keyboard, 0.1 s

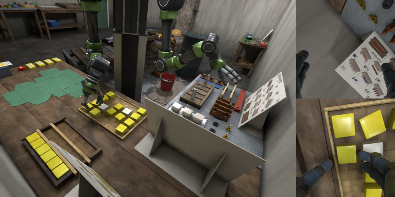R -247 539 636, 0 100 0, 58 0 81, 48, tips 0 -33 146, 12 32 147, -12 32 147. L 479 335 681, 60 56 -57, 20 59 79, 126, tips 0 75 145, 12 -74 147, -12 -74 147. Base. Camera 622, 6 58 81, 99 -11 0

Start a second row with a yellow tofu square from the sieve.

R> f7 z3
